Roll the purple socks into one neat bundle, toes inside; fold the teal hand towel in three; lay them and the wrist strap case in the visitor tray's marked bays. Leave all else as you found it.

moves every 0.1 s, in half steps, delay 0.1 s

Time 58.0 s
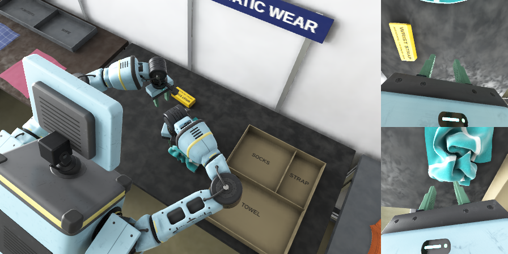C558 R491770393500600501598500478044e532719326 L472770448500600500422500437045e398725431

B522464498
B521466498
B519469499
B517472499
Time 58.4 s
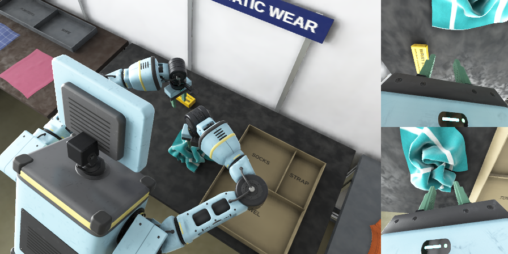C558 R508770392500600501597500477044e550719325 L489770447499600500422500438045e416725431

B515475499
B512480499
B509486499
B506491500
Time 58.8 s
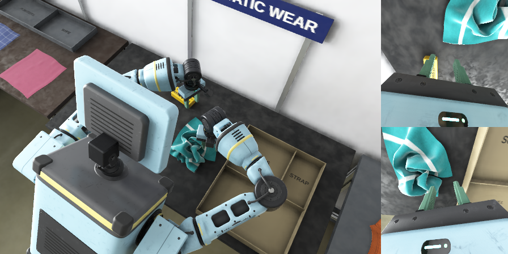C558 R523771391500600501597500477044e563719324 L504771446499600500422500438045e429725430

hold
hold
hold
hold
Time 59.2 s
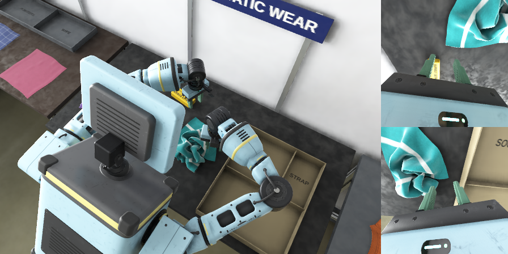C558 R526771391500600501597500477044e566719324 L507770446499600500422500438045e432725430

hold
hold
R500514500 L501514496500498500500
R500540503500498500500 L504540485500492500500
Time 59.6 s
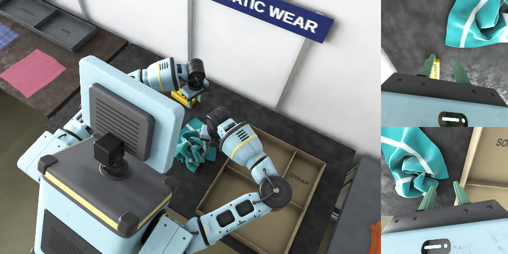C558 R526771391500600501597500477044e566719324 L507770446499600500422500438045e432725430

R503558505 L508560481500488500500
R502560507 L510562479500488500500
R502556504500498500500 L507550480500490500500
R502550504 L507542482498492499500
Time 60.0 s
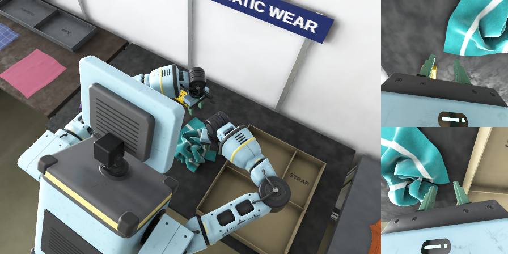C558 R526779392500600500598500478044e566724325 L508779443499600500426500433045e432731431

R502544504 L506540484498492499500
R500540503 L506538487500492500500
R500534503500498500500 L503534490500494500500
R502526501 L504526493501496498500
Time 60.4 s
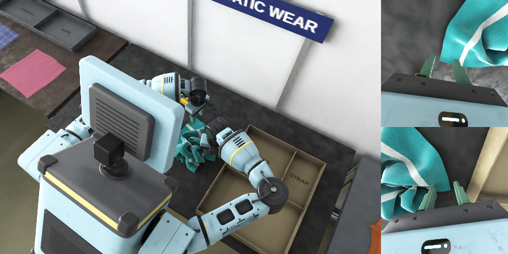C558 R526791393500600500598500479044e566730326 L509790439500600500431500428045e433735430

R502518501 L501520496
R500512500 L500512497500498500500
R500508500 L500508500
L502506501
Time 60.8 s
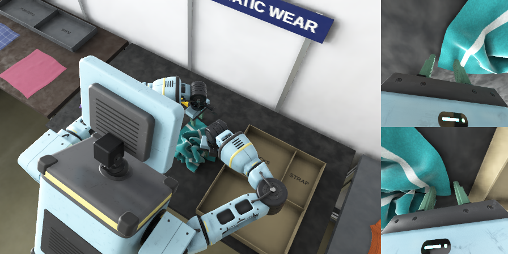C558 R526795393500600501598500480043e566732327 L510794438500600500432500426045e433738430

R500506500 L500506500
R500504500 L500506500
R500504500498500499490 L500506500500500500488
R494504500 L497506497
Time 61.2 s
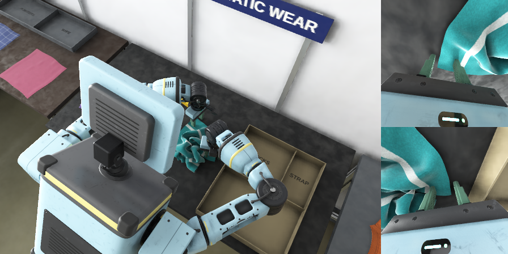C558 R526795393500600501598501480043e566732327 L510795438500600500433500426045e433738430

R493504502498500499490 L494506495500500500479
R492504501498500499490 L494506495
R493506502500502500490 L494506495500500500490
R490504502500500500490 L494506492
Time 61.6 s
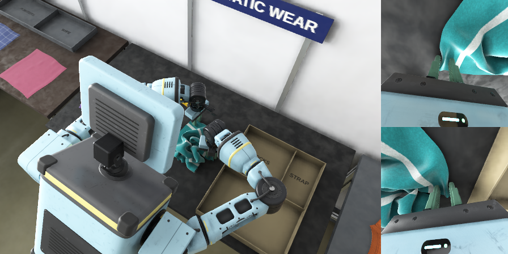C558 R525795394500600500598500480023e566732328 L509795437500600500433500426021e432738431

R490504502498500499493 L494506495500500500494
R490506502498500499493 L494506495500500500494
R493504502 L493506496
hold
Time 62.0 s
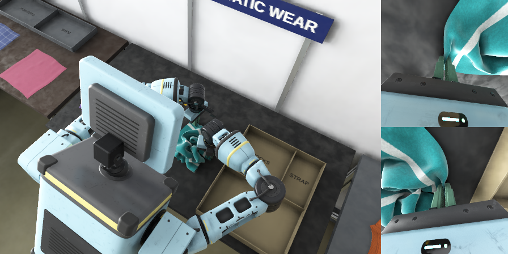C558 R523795394500600500598500480006e565732329 L508795435500600500432500426006e431738432

hold
R497504500500500500490 L498506499500500500490
hold
R500506500
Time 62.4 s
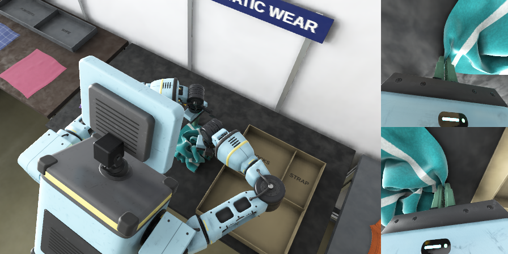C558 R522795394500600500598500479004e565732329 L507795434500600500432500426004e430738432

hold
R500496500 L499498502
R500478500 L499480502
R502454501 L499454502
R500428500 L494426500
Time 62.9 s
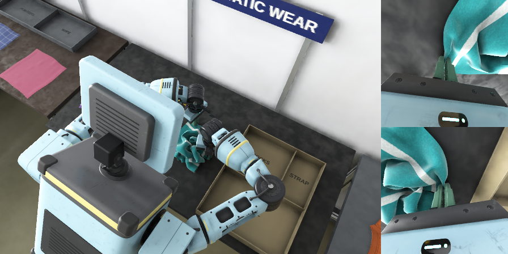C558 R522793394500600500598500479004e565731329 L507794434500600500432500426004e430738432

R501424498500492500500 L488422498
R503440500500480497500 L483436496501498498500
R504456501500470497500e497472500 L480452493501496498500
R502462501501466496500 L475460492501494498500
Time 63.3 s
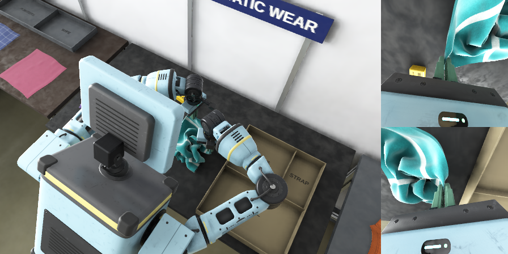C558 R522780394500600501599500484004e565725329 L505780434501600501432501426004e428730434

R504462501501464496500 L471462491504494498500
R504464501501462496500 L470464493504494498500
R504464501501462496500 L471464494503496497500
R504464501501464496500 L471466494503496497500
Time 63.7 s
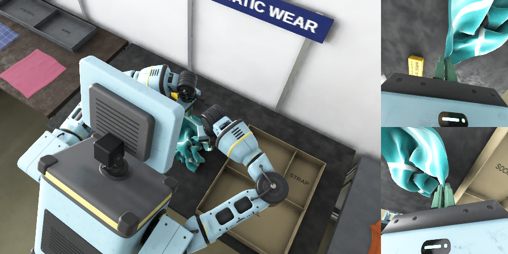C558 R523770394503600502599496513004e564721328 L499770432502600503436504423004e422726437

R504464501501464496500 L471466491504494498500
R503466500501464496500 L471464491
R503466500501464496500 L471464491501496498500
R503464503501462496500e496480499 L470464493503494497500
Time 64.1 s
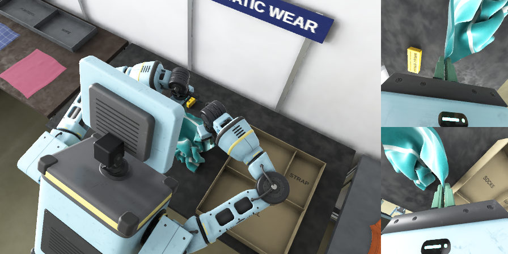C558 R524763395505600504593494536004e564718328 L493764431504600506438507422004e416722439

R503464503501462496500e497476495 L470464493503494497500
R502464501501464496500e498484496 L472464493503494497500
R503464500501464496500e498488496 L475462492504494498500e477470502
R504464501501464496500 L477460494504496498500e476458498
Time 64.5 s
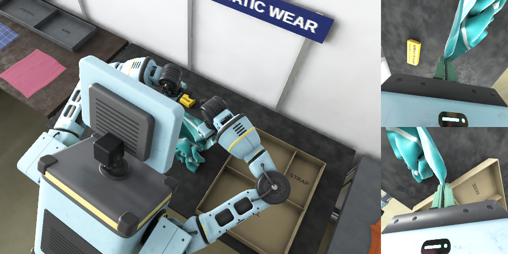C558 R525756395507600507580490560004e563714327 L487756429506600507441509420004e410718440

R504460501502466494500 L477456494504496498500e475454495
R502454501504468493500 L478450495505496497500
R502438501508476491500 L480436496509496492500
R505412504515490489500 L483414499515498489500
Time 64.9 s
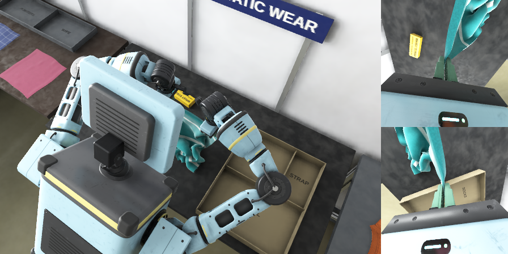C558 R525746395509599511559486580004e563711326 L481746427508599511444514418004e405710439

R505396504519498487500 L489398501520498488500
R504392501520500485500e482444487 L495392503522498487500
R504398501517502486500e480444486 L497400503520500488500
R503408500516502487500 L497410503517500489500
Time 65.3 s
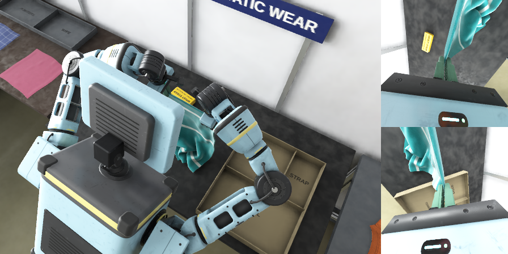C558 R525728396515596523553473580004e560701324 L479728427515596522447527420004e402699436

R503422500515502489500 L497422503515498492500
R504434498512502489500 L497434500514498493500
R503440497511500491500 L497440500512500495500
R501440496509500492500 L497440500511500493500
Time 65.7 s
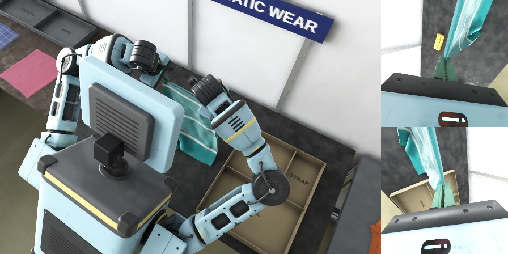C558 R526707396523591534550459576004e556693323 L479708427523591534450541424004e401691432

R501446496509502492500 L496448499511500493500
R503460497508502494500e488478490 L494460500509498495500
R503476497505502497500 L497476503
hold
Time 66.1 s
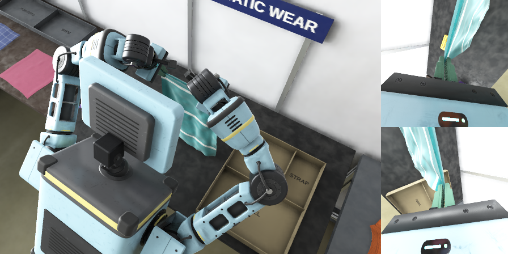C558 R525696395527587541548451573004e553688321 L479697426528587540452549427004e400686428

hold
R504502501
hold
hold
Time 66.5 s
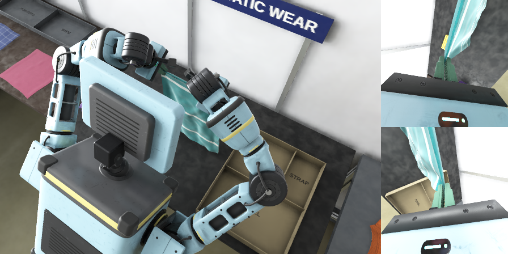C558 R525695395527587541548451573004e553687321 L479695426528587540452549427004e401685428

hold
hold
B496500500
B484501500
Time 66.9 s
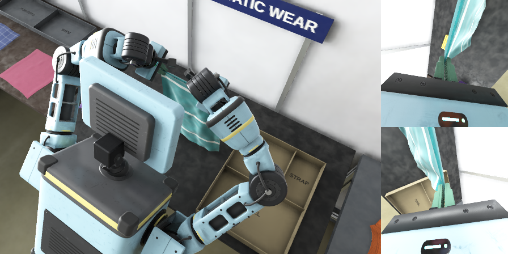C558 R525695395527587541548450573004e553687321 L479695426528587540452549427004e401685428

B469501501
L492496494503500500500 B457501501
B454501501
B462501500
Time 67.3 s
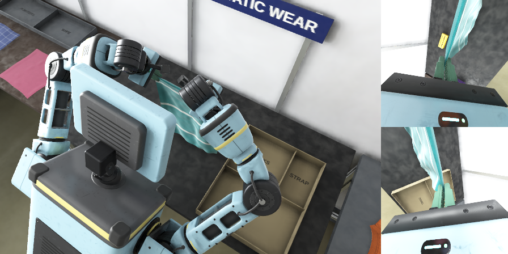C558 R518695387527587541547451573004e546687312 L472696417528587540452549427004e394685418

B478500500
hold
hold
L502504510
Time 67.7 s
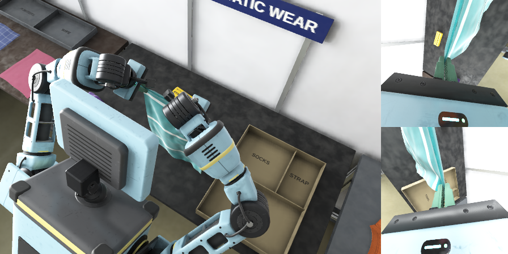C558 R511695376527587542547450573004e540687303 L465695407528587541452550428004e387685409

hold
hold
hold
hold
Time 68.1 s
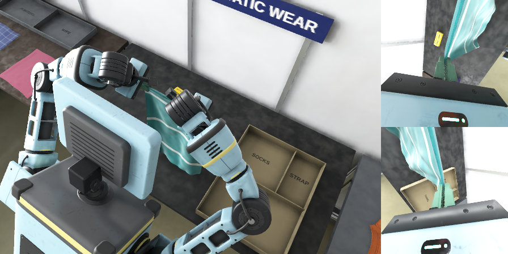C558 R512695377527587541547451573004e540687303 L466695408528587541452549427004e388685410

R502500501500500500500 L502500501500500500500
hold
hold
L499502502
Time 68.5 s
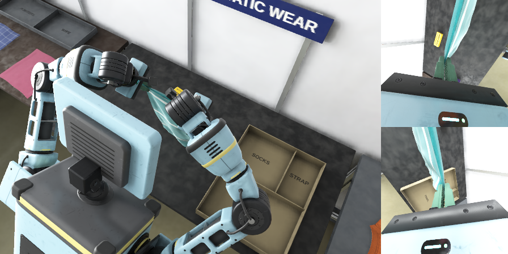C558 R512695377527587542547451573004e540687303 L466695408528587540452549427004e388685410

hold
hold
hold
hold
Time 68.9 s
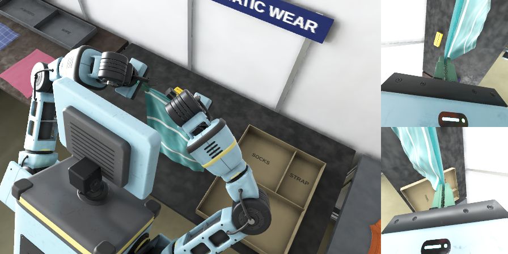C558 R512695377527587542547451573004e540687303 L466695408528587540452549427004e388685410

hold
hold
hold
hold
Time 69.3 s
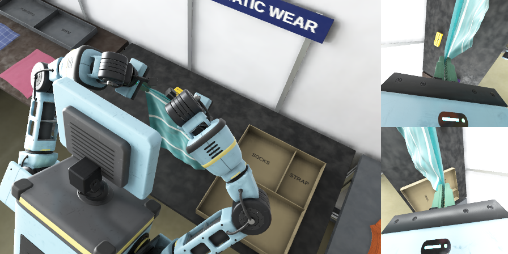C558 R512695377527587542547451573004e540687303 L466695408528587540452549427004e388685410

hold
hold
hold
hold
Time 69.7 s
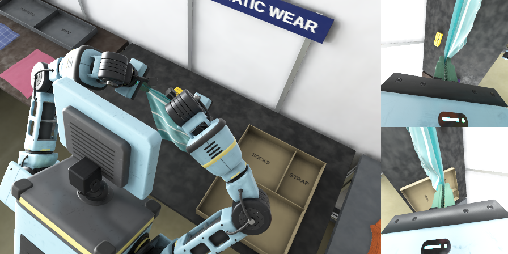C558 R512695377527587542547451573004e540687303 L466695408528587540452549427004e388685410

hold
hold
hold
hold
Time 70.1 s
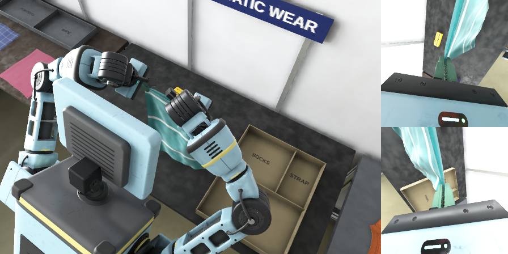C558 R512695377527587542547451573004e540687303 L466695408528587540452549427004e388685410

hold
hold
hold
hold
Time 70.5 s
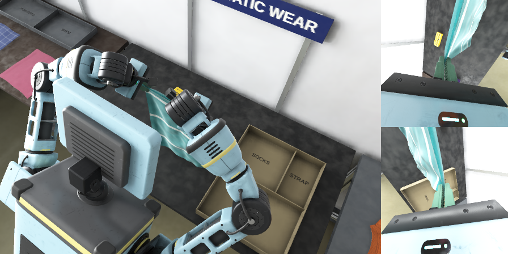C558 R512695377527587542547451573004e540687303 L466695408528587540452549427004e388685410

hold
hold
hold
hold
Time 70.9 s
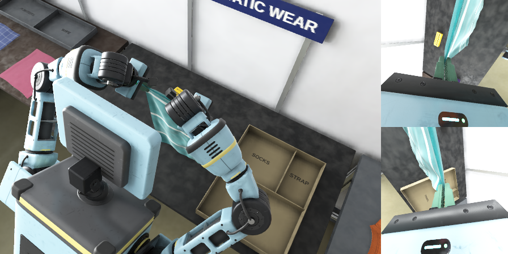C558 R512695377527587542547451573004e540687303 L466695408528587540452549427004e388685410

hold
hold
hold
hold
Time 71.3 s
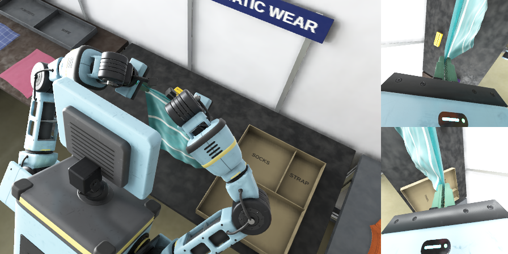C558 R512695377527587542547451573004e540687303 L466695408528587540452549427004e388685410

hold
hold
hold
hold
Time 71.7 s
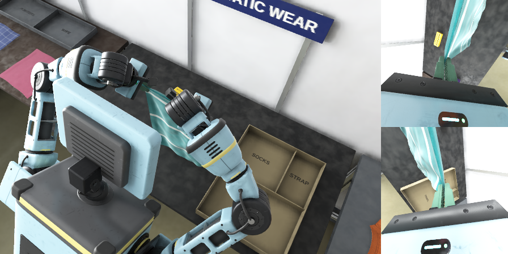C558 R512695377527587542547451573004e540687303 L466695408528587540452549427004e388685410

hold
hold
hold
hold
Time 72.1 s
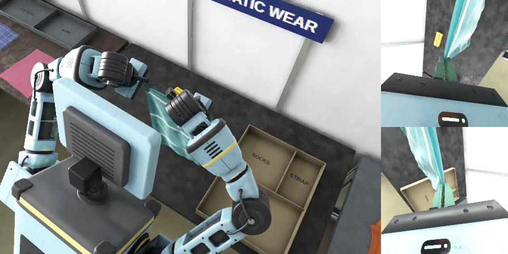C558 R512695377527587542547451573004e540687303 L466695408528587540452549427004e388685410

hold
hold
hold
R510502516501502498500 L507502519503500500500
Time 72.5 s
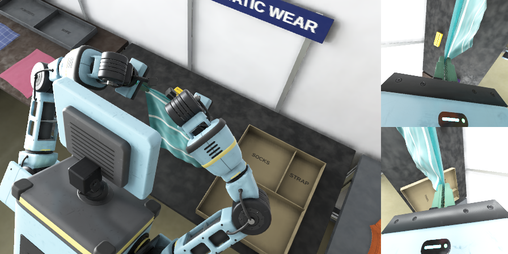C558 R512695377527587542547451573004e540687303 L466695408528587540452549427004e388685410

R519502534503502497500 L518502538504500498500
R530504554507500495500 L529502558505498497500
R540502570509500495500 L536502572509498495500
R545502577509502495500 L540502580511498493500
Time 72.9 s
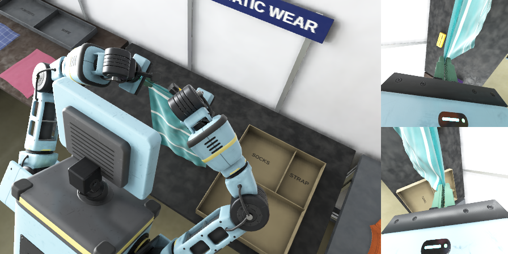C558 R515695384528586543546448572004e539688306 L469695414529586542453551428004e389686410

R544502578509502492500e486506532 L540502583511500493500
R544502578509502492500e484504531 L540502583512500495500
R544502578511502493500e483506533 L538502582512498495500
R547502578511502493500e480508536 L540502580511498493500
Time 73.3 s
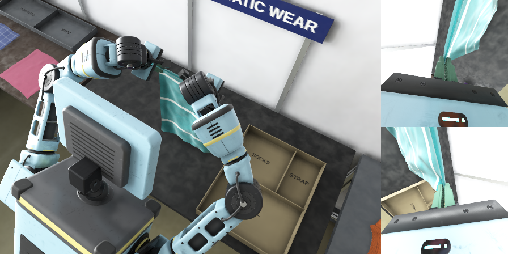C558 R524695400532582548544442569004e536689314 L478695431533581548455558432004e393689411

R545502577511502493500 L540506580509500495500
R541506573508502494500 L535506576509500495500
R532512558507502495500 L527512564507498498500
R507522516499502502500 L503524521500498503500
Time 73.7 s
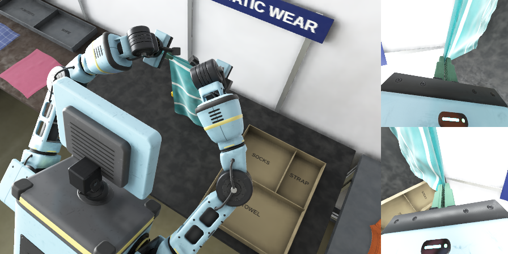C558 R531695415534577553542437565004e531691322 L485695445536578552457563435004e399691410

R485534472489502507500 L478534476491500508500
R468540445485502508500 L460538448485500511500
R460542435483502511500e527506471 L455540439484498513500
R456542432481502513500 L452542436481498513500
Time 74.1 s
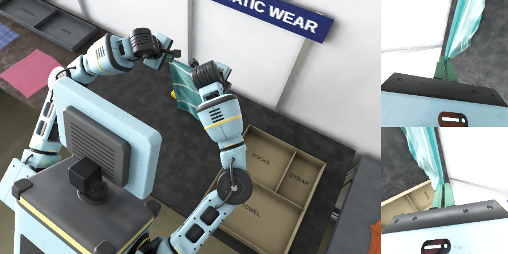C558 R530700416533580550544440567004e533693322 L484700446534580549456560433004e397693412

R455542429480502515500 L452544433480500515500
R454550427478502513500 L450550432479500516500
R455558426478500513500 L452558433479500516500
R455564429480500515500e526520478 L452562433480500515500e473518517
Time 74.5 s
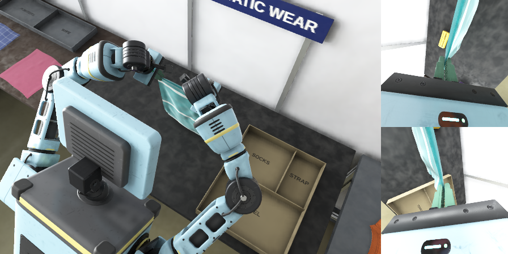C558 R519710399525589538549455575004e538695317 L473710430525589537451545426004e391696416

R456566432480502515500e524518478 L453566435480500515500
R456566432478502513500 L453566435482500516500e473512511
R457568433480502512500 L453568435482500516500e471504507
R457570433480502512500 L455570436481500513500
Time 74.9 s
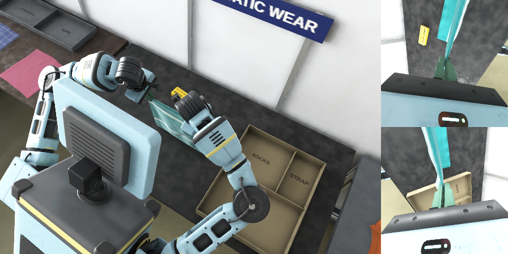C558 R510723385516595525552470580004e543700312 L464724415517595524447530421004e385700419

R459572434478502513500 L456572437481500513500
R462576439478500513500 L459578443480500515500
R464582444480500515500 L461580447479500516500
R467586446480502515500 L464584449479500516500
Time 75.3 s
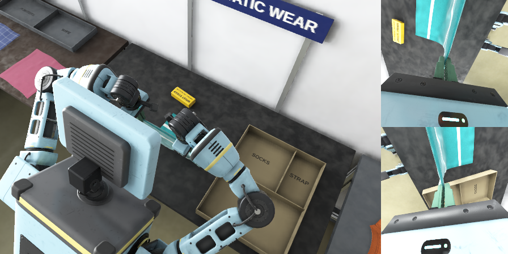C558 R502736372509599514554484583004e548706310 L455736403510599514445517418004e380704421

R467586449478502513500e515540494 L466588453480500515500e494540513
R467588452477500515500e513540497 L468588455480500515500
R470584454478500513500 L468586457480500515500
R477570462483502511500 L474570465484500513500
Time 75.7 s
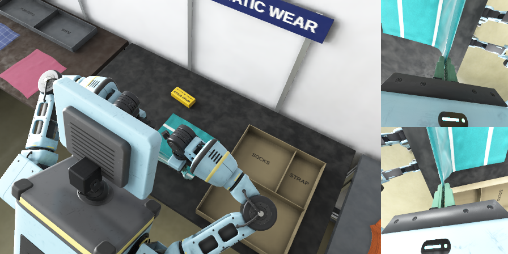C558 R495754362500600500555500584004e551715310 L448754392500600499445499417004e379713424

R483552473488502508500 L482552475488500508500
R490528484 L490528487493500505500
R496510492496500502500
hold
